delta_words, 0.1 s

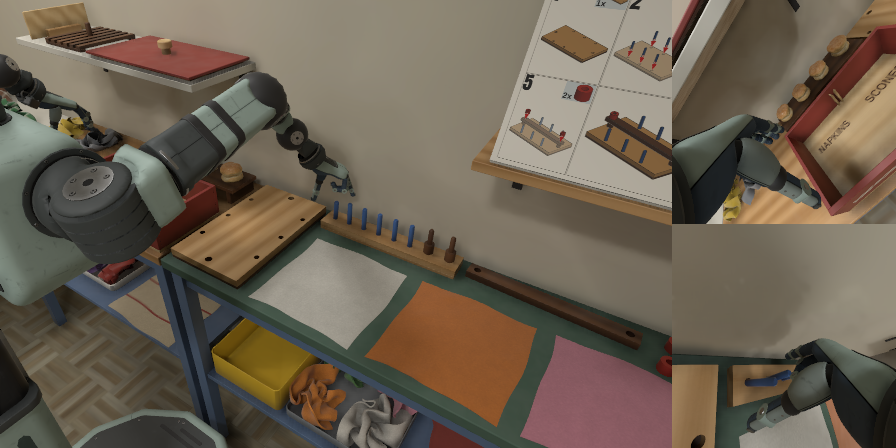R 5 595 957, 1 100 1, 98 -1 20, 60, tips 12 -10 103, 13 88 104, 5 37 63, -8 34 55. L -649 486 1055, 0 100 0, -55 0 -84, 81, tips 13 10 103, 18 -89 104, 3 -89 105, -11 -90 102. Base. Camera 694, 1 58 81, 100 -2 0

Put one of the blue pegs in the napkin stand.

R near 2 tipaway 1 close 11t500509501i499492501m500500499r500500499 L right 0
